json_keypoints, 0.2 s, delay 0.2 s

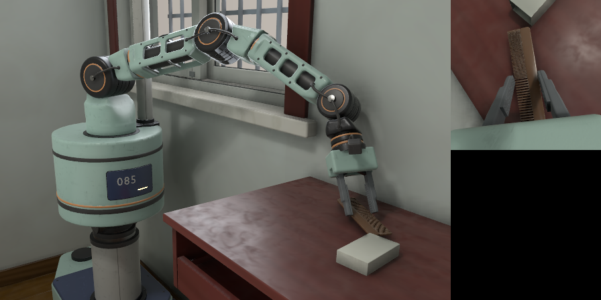R 851 173 15, 51 -22 -83, -50 -86 -8, 38. Camera 1332 -500 350, -78 57 -26, 58 81 1
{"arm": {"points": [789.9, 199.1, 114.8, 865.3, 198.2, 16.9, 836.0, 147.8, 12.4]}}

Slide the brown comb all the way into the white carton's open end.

{"arm": {"points": [804.9, 196.2, 112.9, 878.1, 187.5, 15.2, 852.1, 146.6, 11.5]}}
